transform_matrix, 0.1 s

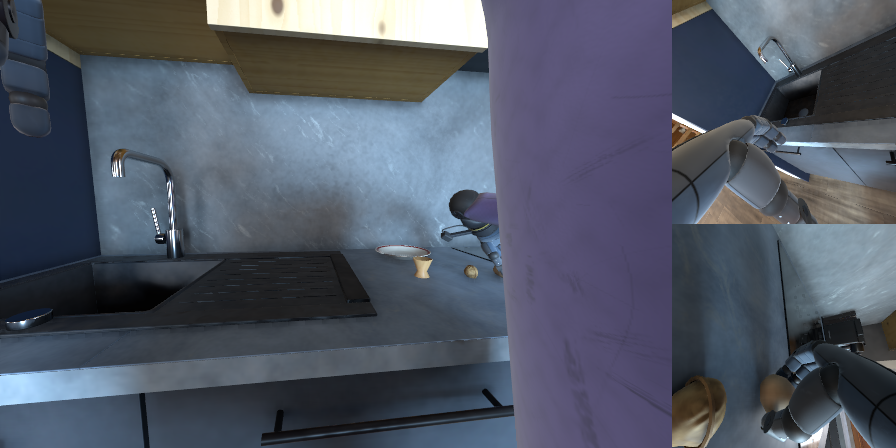R 223 -776 25, -49 7 -87, -15 -99 1, 37, tips 17 11 106, 26 64 107, 7 64 107. L 409 -60 249, -1 0 -100, -100 0 1, 83, tips 17 11 104, 26 -92 107, 7 -92 107. Head -52 6. Camera 217 -74 193, 62 -78 -10, -78 -62 0
right matrix: 0.859 -0.154 -0.489 0.223 -0.138 -0.988 0.068 -0.776 -0.493 0.009 -0.870 0.025; gripper: 0.037; thumb: 0.017 0.011 0.106; index: 0.026 0.064 0.107; middle: 0.007 0.064 0.107
left matrix: 0.000 -1.000 -0.006 0.409 -1.000 0.000 0.002 -0.060 -0.002 0.006 -1.000 0.249; gripper: 0.083; thumb: 0.017 0.011 0.104; index: 0.026 -0.092 0.107; middle: 0.007 -0.092 0.107
head: -0.900 0.098

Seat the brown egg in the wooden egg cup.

right gripper: 0.021; thumb: 0.017 0.023 0.105; index: 0.026 0.057 0.105; middle: 0.007 0.061 0.106
head: -0.902 0.098
